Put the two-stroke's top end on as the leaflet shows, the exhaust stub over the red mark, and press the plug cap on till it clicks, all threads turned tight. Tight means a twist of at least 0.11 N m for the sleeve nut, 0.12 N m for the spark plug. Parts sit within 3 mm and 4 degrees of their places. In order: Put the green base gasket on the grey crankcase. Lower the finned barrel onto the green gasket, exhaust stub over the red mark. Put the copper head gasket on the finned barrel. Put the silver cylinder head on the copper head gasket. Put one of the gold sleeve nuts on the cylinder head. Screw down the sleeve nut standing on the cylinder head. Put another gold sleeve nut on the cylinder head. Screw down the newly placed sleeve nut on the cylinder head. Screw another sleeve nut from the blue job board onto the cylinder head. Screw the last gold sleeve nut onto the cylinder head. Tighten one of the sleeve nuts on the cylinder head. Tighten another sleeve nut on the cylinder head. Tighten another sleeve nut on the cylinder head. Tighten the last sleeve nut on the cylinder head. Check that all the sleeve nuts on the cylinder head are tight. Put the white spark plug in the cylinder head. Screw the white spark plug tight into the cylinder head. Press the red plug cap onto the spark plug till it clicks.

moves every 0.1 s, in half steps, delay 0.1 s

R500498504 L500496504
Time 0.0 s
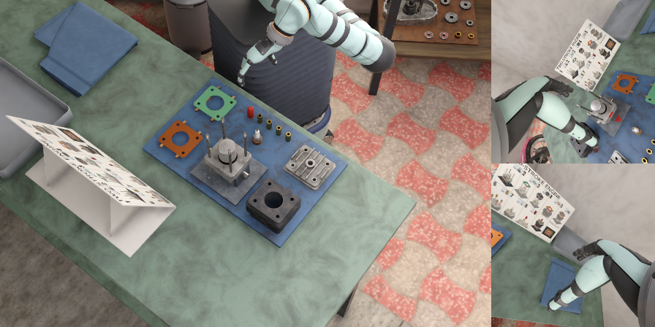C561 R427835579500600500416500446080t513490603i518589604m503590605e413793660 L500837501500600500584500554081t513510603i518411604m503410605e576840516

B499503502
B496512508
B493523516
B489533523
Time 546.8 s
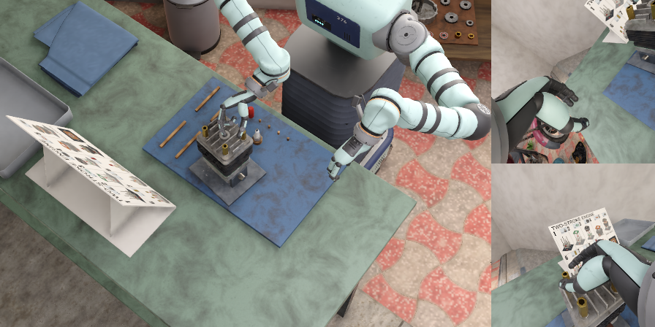C561 R485865475499559419400499501013t512521605i513558605m505536562e471816571 L550862446500600500574500567034t513484604i517437605m504437605e632852474

R520504528500464500500
R516512522500464500500
R508518512500468500500
R500524506500474498500
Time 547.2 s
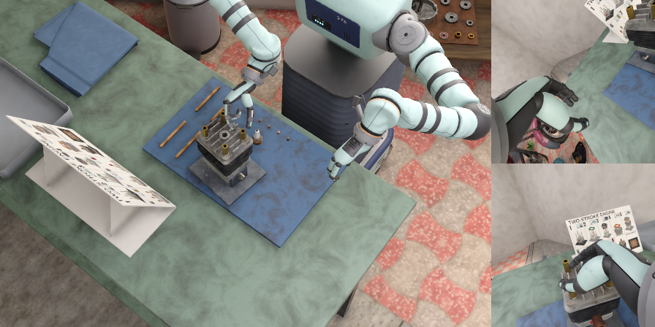C561 R490866480518559421403499477013t512521605i513558605m505536562e464818577 L550862445500600500574500567034t513484604i517437605m504437605e632852474

R498526504500484498500
R498522502
R500512502
hold
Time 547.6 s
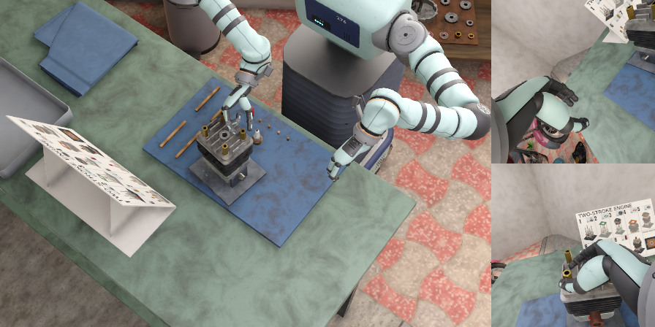C561 R490872480529558424407500464013t512521605i513558605m505536562e459823579 L550862445500600500574500567034t513484604i517437605m504437605e632852474

hold
hold
Rt501503500i500498500
Rt501506500i500496500
Rt500506500i499495500
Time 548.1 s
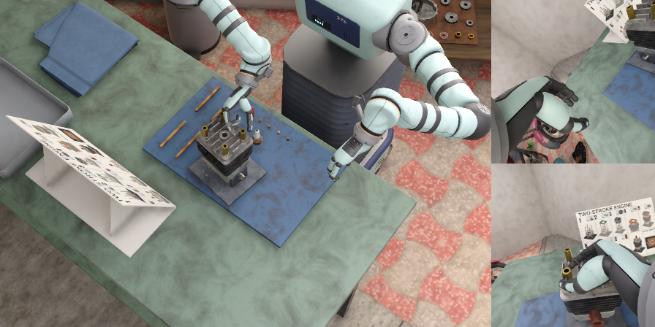C561 R490873480529558424407500464013t512521605i513557605m505536562e459824578 L550862445500600500574500567034t513484604i517437605m504437605e632852474

Rt500506500i500495500
Rt500505500i500495500
Rt500502500i501495500
Rt500502499i500499499
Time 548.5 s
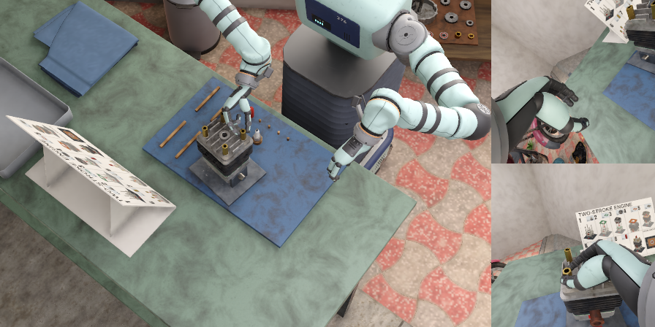C561 R490873480529558424407500464004t513528605i513552606m505536562e459824578 L550862445500600500574500567034t513484604i517437605m504437605e632852474

Rt501513496i502489496m500500499
R500498502t503524490i504478490m501500497
Rt504532483i506471484
Rt504531484m500500497
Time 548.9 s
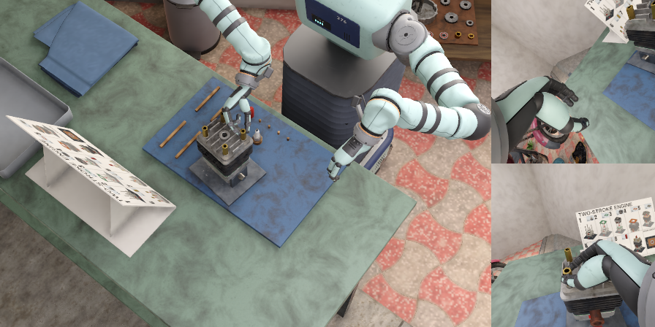C561 R490873480529558424407500464001t513529604i513550605m505536560e459824578 L550862445500600500574500567034t513484604i517437605m504437605e632852474

Rm500500497
R498496502
Rm500500497
hold
hold
Rm500500498
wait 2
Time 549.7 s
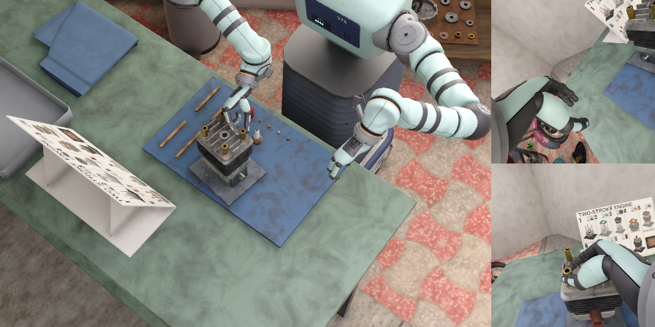C561 R490873480529559424407500464001t512530604i513550605m506537554e459824578 L551862445500600500574500567034t513484604i517437605m504437605e632852474

Rt505530484m500501498
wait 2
R500496502498514500500
R502496502498528500500
R502498502500534500500
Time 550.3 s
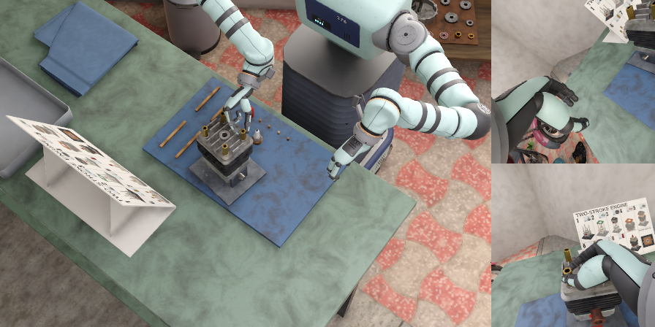C561 R490873480523558422404500471001t512530604i513550605m506538552e460823577 L550862446500600500574500567034t513484604i517437605m504437605e632852474

R502498502500536500500
R502498502500534500500e554478464
R500498502500532500500e558474468
R498498502500520502500
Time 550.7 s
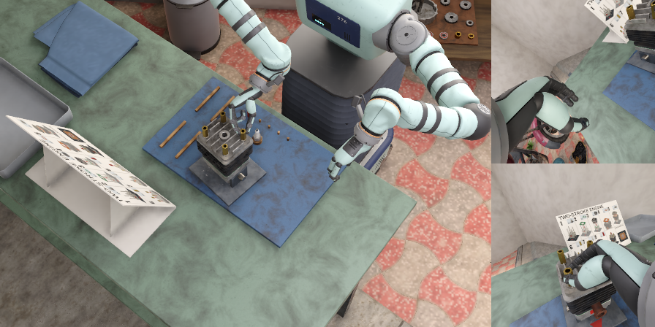C561 R491873480504558419400500496001t510531604i513550605m506538552e470819570 L551862445500600500574500567034t513484604i517437605m504437605e632853474

R498498502500508502500
Rt509529485
hold
R496498502500502500500
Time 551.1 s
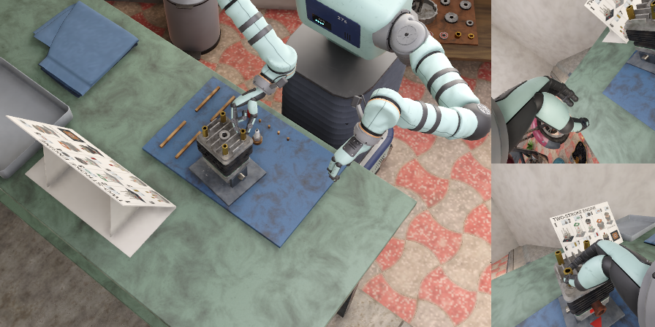C561 R491873480499558419400500502001t510531604i513550605m506538552e475816567 L550862445500600500574500567034t513484604i517437605m504437605e632852474

R498498500500512500500
R500498500500526500500
R500498502500524500500
R498498502500512502500
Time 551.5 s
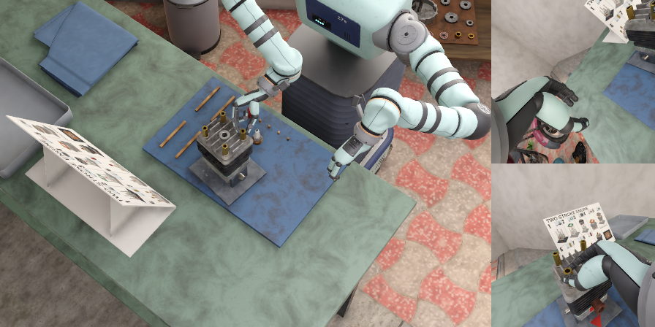C561 R491873480490558419401500513001t510531604i513551605m506538552e479816565 L551862446500600500574500567034t513484604i517437605m504437605e632852474

R496498502
Rt510529485
R496498502500502500500
R496498500500512500500
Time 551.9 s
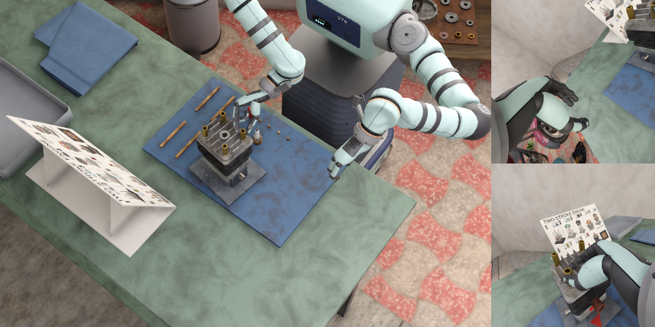C561 R491873480487558420401500516001t510531604i513551605m506538552e481816564 L551862446500600500574500567034t513484604i517437605m504437605e632852474

R498498500500526500500
R498498500500524500500
R498498500500512500500
R496498502
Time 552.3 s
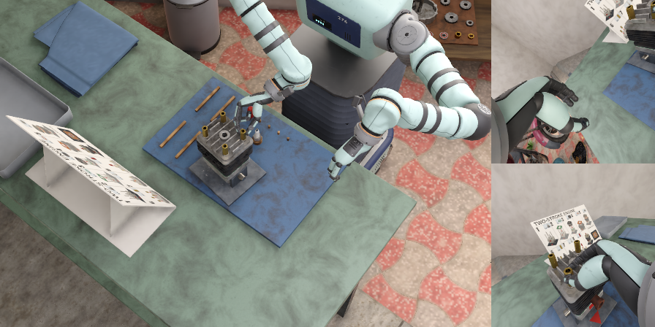C561 R491873480477559422404500528001t510531603i513551605m506538552e486816561 L551862445500600500574500567034t513484604i517437605m504437605e632852474

Rt511529485i506471484
R498498504500500500500
hold
hold
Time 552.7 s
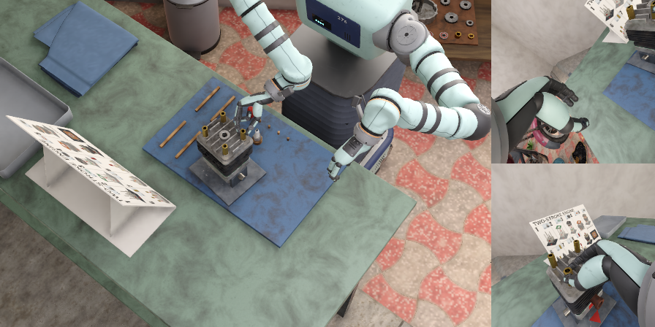C561 R491873480477559422404500528001t510531603i513551605m506538552e486816561 L550862445500600500574500567034t513484604i517437605m504437605e632852474

R498496502
Rt511529485
R500498504500500500500
hold
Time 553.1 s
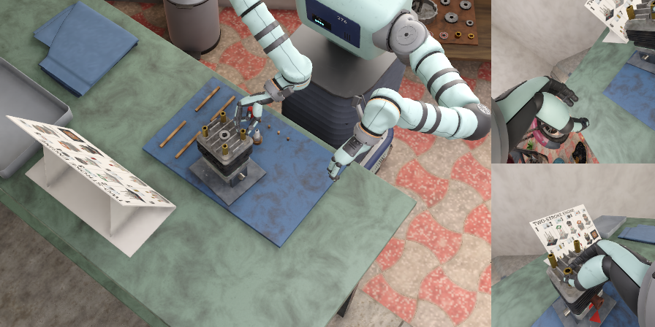C561 R491873480477559422404500528001t511531604i513551605m506538552e486816561 L550862445500600500574500567034t513484604i517437605m504437605e632852474

hold
hold
Rt507518493i503481492
Rt501503499i500497499
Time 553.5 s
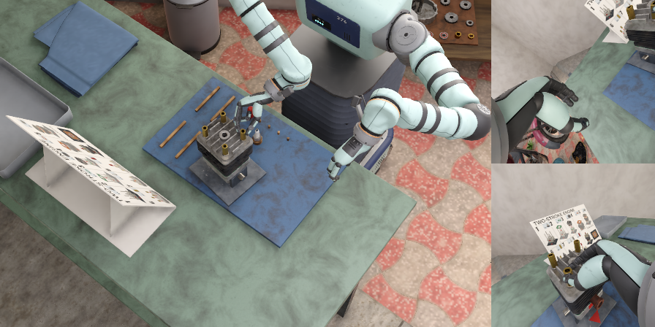C561 R491873480478559422404500528001t511531604i513551605m506538552e486816561 L550862445500600500574500567034t513484604i517437605m504437605e632852474

Rt500499500i500501500
Rt500498500i500501500
Rt500498500i500501500
Rt500498500i500501500
Rt501491500i500507499m500499502
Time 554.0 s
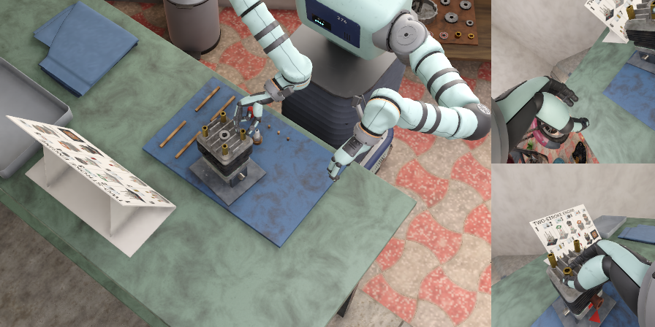C561 R491873480477559423404500528005t511528604i513554606m506538552e486816561 L550862445500600500574500567034t513484604i517437605m504437605e632852474

Rt502490500m500500504
Rt502493501i500505500m500500505
Ri500501500m500500505
Rm500500505
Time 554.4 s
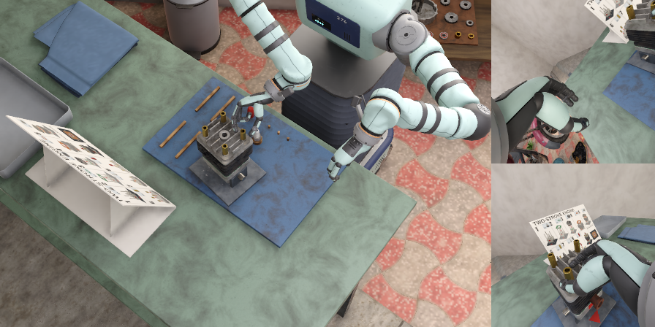C561 R491873480477559423404500528016t512520604i513560605m506537556e486816561 L550862445500600500574500567034t513484604i517437605m504437605e632852474

Ri500499500m500500504
Rm500500503
hold
hold
R498482502498502502500
